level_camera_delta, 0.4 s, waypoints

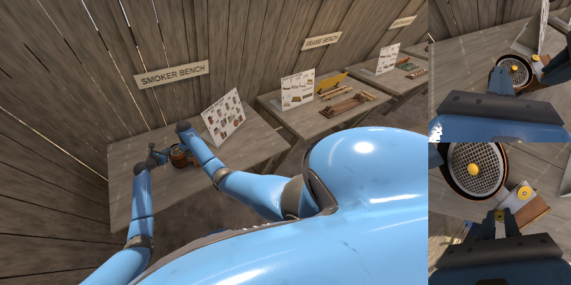R -148 730 485, 0 100 0, 56 0 83, 23. L -279 716 495, 26 50 83, 95 0 -30, 3. Base. Head -25 52. Camera 904, 0 79 61, 100 0 0

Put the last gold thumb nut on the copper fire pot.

R500501500500505500510 L500503500499500500503 B500500500
